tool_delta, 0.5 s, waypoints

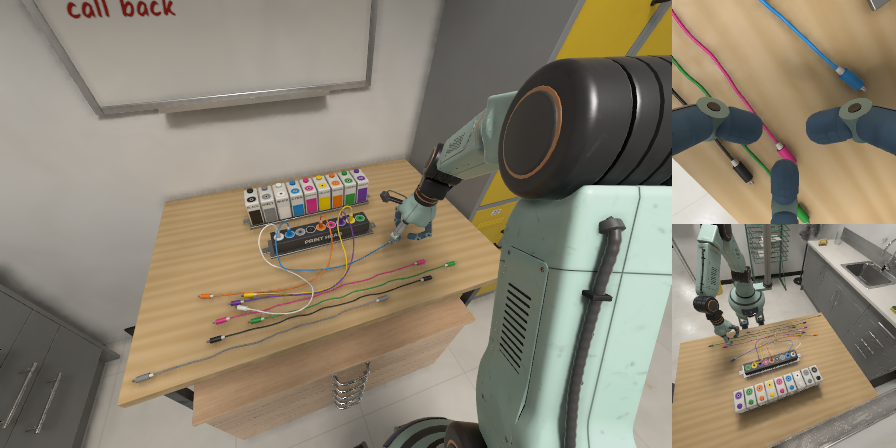R 188 529 497, -19 98 10, 71 6 70, 30, tips 0 -23 133, 20 12 133, -19 12 132. Base. Camera 647, 0 70 72, 100 0 0

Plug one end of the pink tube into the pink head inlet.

R424548543494477491500t500499500i501500500m500500500 B500500500
